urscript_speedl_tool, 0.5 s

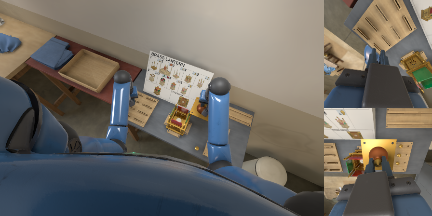R 229 681 361, 6 98 18, 96 -1 -26, 24. L -180 759 419, 0 100 0, 98 0 18, 13. Base. Camera 932, 0 89 45, 100 0 0

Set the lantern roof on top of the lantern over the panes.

speedl(in_tool([-0.083, -0.195, -0.017, 0.00, 0.00, 0.00]), a=5) # right
rq_move(254) # right
speedl(in_tool([0.000, 0.000, 0.000, 0.00, 0.00, 0.00]), a=5) # left
rq_move(219) # left
set_base([0.000, 0.000, 0.000])
